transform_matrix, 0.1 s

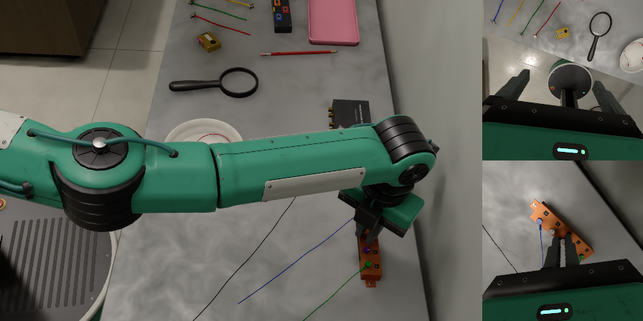R 815 -342 37, -1 0 -100, 70 -71 0, 9. L 539 188 301, 0 0 -100, 0 -100 0, 110. Camera 566 -738 757, 7 62 -79, 99 -10 0
right matrix: 0.711 0.703 -0.006 0.815 0.703 -0.711 -0.001 -0.342 -0.005 -0.003 -1.000 0.037; gripper: 0.009
left matrix: 1.000 0.000 -0.002 0.539 0.000 -1.000 0.001 0.188 -0.002 -0.001 -1.000 0.301; gripper: 0.110

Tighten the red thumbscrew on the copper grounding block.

right matrix: 0.776 0.631 -0.007 0.815 0.631 -0.776 -0.001 -0.343 -0.006 -0.004 -1.000 0.037; gripper: 0.023
left matrix: 1.000 0.000 -0.001 0.539 0.000 -1.000 0.001 0.188 -0.001 -0.001 -1.000 0.301
